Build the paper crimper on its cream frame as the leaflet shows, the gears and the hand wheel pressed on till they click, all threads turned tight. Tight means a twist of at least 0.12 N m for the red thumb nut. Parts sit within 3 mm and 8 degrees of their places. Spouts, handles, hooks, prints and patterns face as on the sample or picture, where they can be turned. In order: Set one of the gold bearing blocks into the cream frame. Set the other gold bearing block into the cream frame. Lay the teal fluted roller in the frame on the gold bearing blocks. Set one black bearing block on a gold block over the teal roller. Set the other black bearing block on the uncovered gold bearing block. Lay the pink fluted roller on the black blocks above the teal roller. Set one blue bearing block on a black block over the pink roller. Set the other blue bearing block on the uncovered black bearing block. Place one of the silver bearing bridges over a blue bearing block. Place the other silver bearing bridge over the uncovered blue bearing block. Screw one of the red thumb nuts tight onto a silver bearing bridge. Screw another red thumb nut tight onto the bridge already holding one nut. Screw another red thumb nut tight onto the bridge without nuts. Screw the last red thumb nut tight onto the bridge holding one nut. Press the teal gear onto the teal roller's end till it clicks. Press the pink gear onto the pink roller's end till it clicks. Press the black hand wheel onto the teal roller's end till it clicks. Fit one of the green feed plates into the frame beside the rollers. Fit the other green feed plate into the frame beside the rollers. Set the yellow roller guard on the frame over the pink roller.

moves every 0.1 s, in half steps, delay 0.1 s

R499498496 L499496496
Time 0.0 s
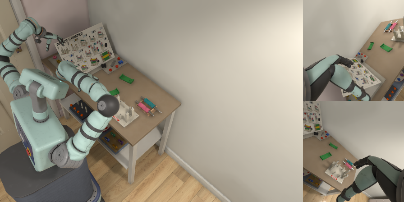C551 R435750468500600500580501560081t513490603i518589604m503590605e471703401 L373755548500600500420500440081t513510603i518411604m503410605e303759516

hold
Li501500500
R500496498 Lm501500500
Li502500500m502500500
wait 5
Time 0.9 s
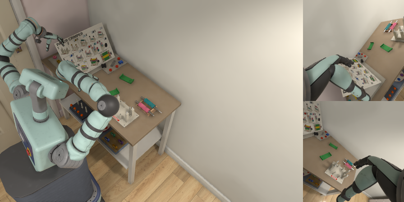C551 R435750468500600500580501560081t513490603i518589604m503590605e471703401 L373755548500600500420500440081t513510603i520411604m505411605e303759516

L500496498
L502498502500500498500
L502498511499498496500
L503498521497496495500e509512510
L505500529495494493500e517518517
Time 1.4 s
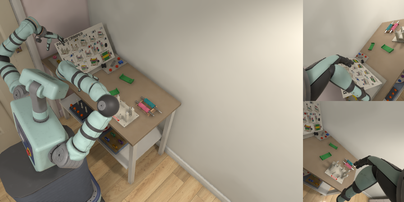C551 R435750468500600500580500560081t513490603i518589604m503590605e471703401 L374755551502600498421501439081t513510603i520411604m505411605e304760518

L508504538493494491500e519518517
L511506544493494491500e523520520
L516508549494492489500e530524525
L521510554492490488500e534520528
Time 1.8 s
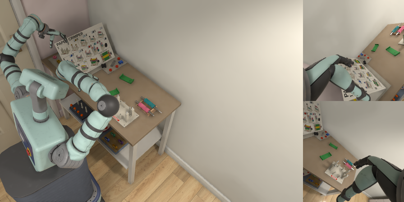C551 R435750468500600500580500560081t513490603i518589604m503590605e471703401 L376756560509599493424502435081t513510603i520411604m505411605e307763521

Re500500502 L525512559491490490500e542520529
L530514562493492493500e550518531
L536514563493492495500e554512531
L542514562494490497500e559506532
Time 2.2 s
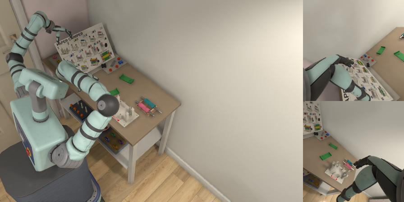C551 R435749468500600500580500560081t513490603i518589604m503590605e470703401 L383760574516598487428502430081t513510603i520411604m505411605e316766527

L547512561496490499500e562498531
L547504557498490502500e566490529
L546498552500490502500
L542492550501490504500
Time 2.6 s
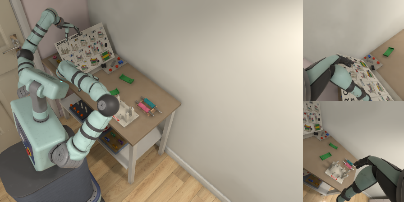C551 R435750468500600500580500560081t513490603i518589604m503590605e470703401 L394763589516597483434498425081t513510603i520411604m505411605e333764535

L537486545505488507500e560468518
R499498496 L532478540507488509500e551458511
L522470538509488510500e549454508
L513462533511486510500e546456506
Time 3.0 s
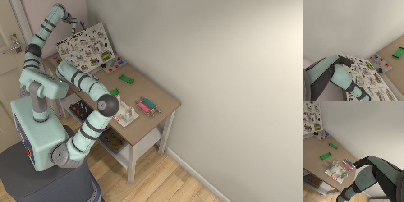C551 R435750468500600500580500560081t513490603i518589604m503590605e470703401 L401759600510599487441496419081t513510603i520411604m505411605e345755538

L503458529511486510500e538458500
Re501500504 L496456524511486510500e535458498
L491456519511488508500e529460497
L487460516509488508500e523464494
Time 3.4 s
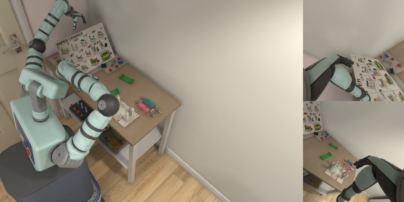C551 R435750468500600500580500560081t513490603i518589604m503590605e470703401 L400750606504600494450497413081t513510603i520411604m505411605e352745537

L486462512507488505500e515466492
L487466508507492505500
L487474504506494503500
L492484499504496503500
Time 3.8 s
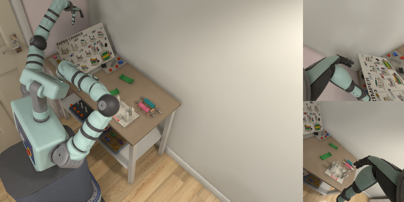C551 R435750468500600500580501560081t513490603i518589604m503590605e470703401 L397744609501600499456499410081t513510603i520411604m505411605e354740536

L496492497
hold
hold
hold
hold
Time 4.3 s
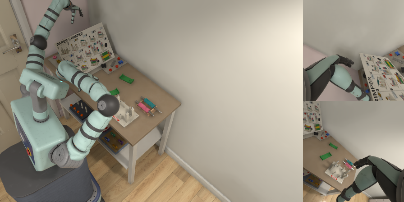C551 R435750468500600500580501560081t513490603i518589604m503590605e470703401 L397743610500600500457500410081t513510603i520411604m505411605e355739536

hold
L499496494
L499494492
L499492492
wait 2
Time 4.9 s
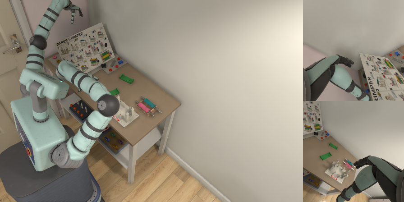C551 R435750468500600500580501560081t513490603i518589604m503590605e470703401 L397743609500600500457500410081t513510603i520411604m505411605e355739536

Li500501501
Lt500494501i500509501m500506500
Lt500489501i500514501m500512500
Lt500489501m500512500
Lt500488500i500510499m500512500
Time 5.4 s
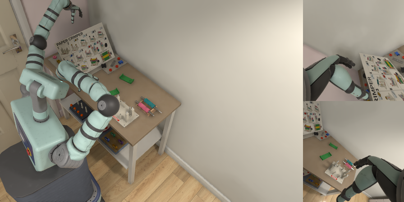C551 R435750468500600500580501560081t513490603i518589604m503590605e470703401 L397743609500600500457500410067t513501605i520424606m505420605e355739536

Lt500488500i500511500m500512500
Lt500488500i500512500m500512500
Lt500488500i500511500m500512500
Lt500490500i500505500m500505500
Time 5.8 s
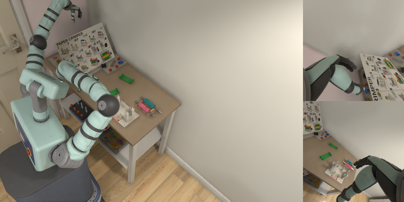C551 R435750468500600500580501560081t513490603i518589604m503590605e470703401 L397743609500600500457500410040t513488605i520436605m505434605e355739536

Lt500497500i500504500m500505500
Lt500497500m500503500
Lt500497499i500503499m500503499
Lt501483496i499509498m500509497
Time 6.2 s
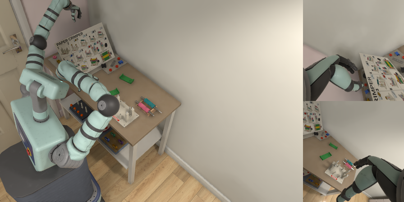C551 R435750468500600500580501560081t513490603i518589604m503590605e470703401 L397743609500600500457500410031t513483605i520440605m505439605e355739536

Lt500496499i500502499m500502499
Lt501488497i500506499m500506499
Lt499508502i501495501m500496502
hold
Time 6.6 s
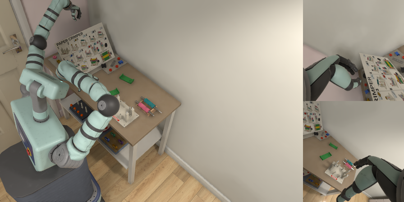C551 R435750468500600500580501560081t513490603i518589604m503590605e470703401 L397743609500600500457500410015t513473602i520446604m505444604e355739536

hold
B503504505
B511515518
B520527532
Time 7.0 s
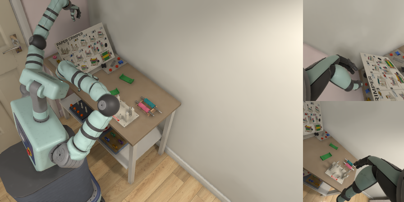C551 R435749469500600500579500561081t513490603i518589604m503590605e470703402 L394742609499600500458500409028t512481605i520440605m505440605e354739537

B526535541
B526536542
B522530535
B514518521
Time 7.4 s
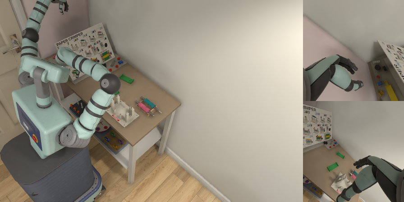C551 R426751497500600499571501570081t513490603i518589604m503590605e469703430 L369745632500600499469499405029t512481605i520440605m505440605e339739550

hold
hold
hold
hold
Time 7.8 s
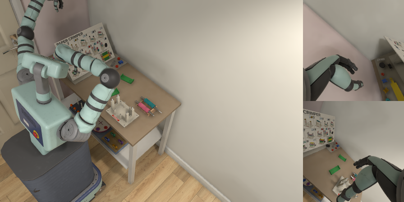C551 R424749497500600500569500572081t513490603i518589604m503590605e469703438 L363741631500600500471500404029t512481605i520440605m505440605e332739554

hold
hold
hold
hold
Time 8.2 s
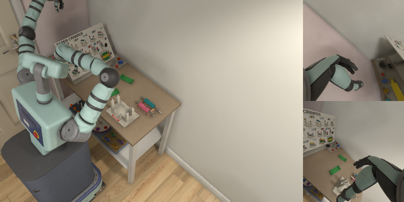C551 R423750501500600499569501572081t513490603i518589604m503590605e468703439 L363744634500600499472499404029t512481605i520440605m505440605e334739554

hold
hold
L493524505
L485552516
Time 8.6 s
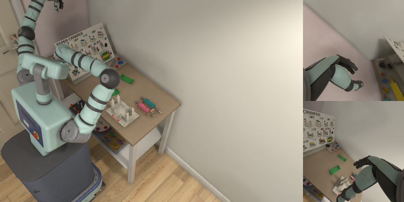C551 R424750499500600500569500572081t513490603i518589604m503590605e468703439 L363745633500600500471500404029t512481605i520440605m505440605e332740554

L485570520
L488580520
L496588522500498500500
L504590523498498500500
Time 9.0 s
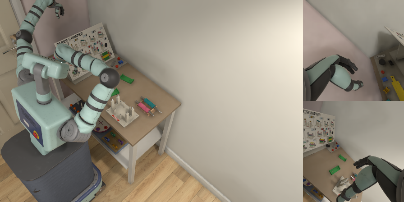C551 R423750500500600500569501572081t513490603i518589604m503590605e468703439 L360761638500600499472499404029t512481605i520440605m505440605e328746555

L512592522498498500500
L515592519500496500500
L511594508502496500500
L503594494502496500500
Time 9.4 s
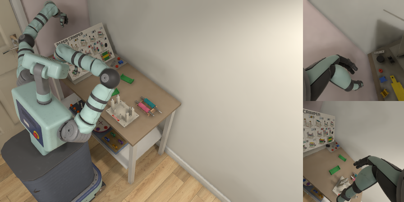C551 R424750500500600500569501572081t513490603i518589604m503590605e469703439 L363782643500600498474498403029t512481605i520440605m505440605e328755556

L490592484
L481592481e464524488
L479592482502500498500
L478590484
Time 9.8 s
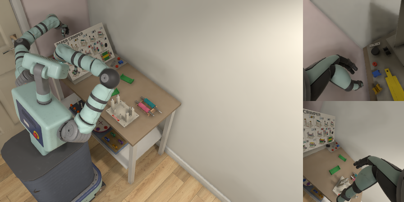C551 R423750499500600500569501572081t513490603i518589604m503590605e468703439 L360805641499600499476499403029t512481605i520440605m505440605e320762554

L484584487
L489578490
L495564493
L499546496
